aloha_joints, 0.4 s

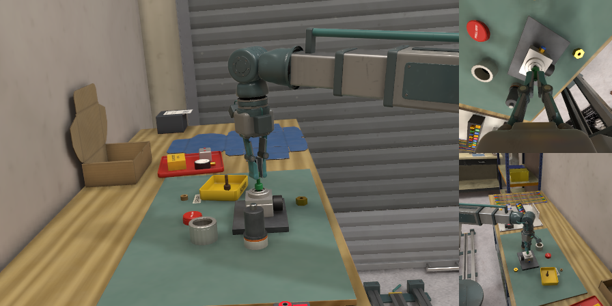R joints 29 95 73 73 0 -95 -149, 578 -291 121, 0 0 -100, -87 -50 0, 6. Torso joints 668. Camera 557 742 447, 7 -96 -26, -100 -5 -8
[0.503, 1.655, 0.073, 0.073, -0.001, -1.658, -2.598, 0.06, 0.668]

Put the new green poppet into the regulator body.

[0.502, 1.637, 0.072, 0.073, -0.001, -1.640, -2.596, 0.00, 0.668]
